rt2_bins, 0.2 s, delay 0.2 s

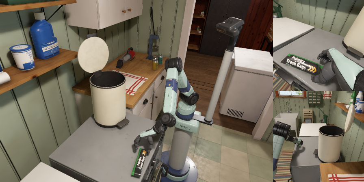R 175 601 57, -3 46 -89, 99 16 4, 59, tips 15 9 125, 21 84 126, 4 83 126, -13 83 122, -27 85 109. Camera -69 1296 927, 34 -78 -53, -91 -41 3

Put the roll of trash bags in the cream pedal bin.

0 128 128 127 128 128 128 127 128 132 128 128 125 128 128 127 128 128 128 128 128 128 128
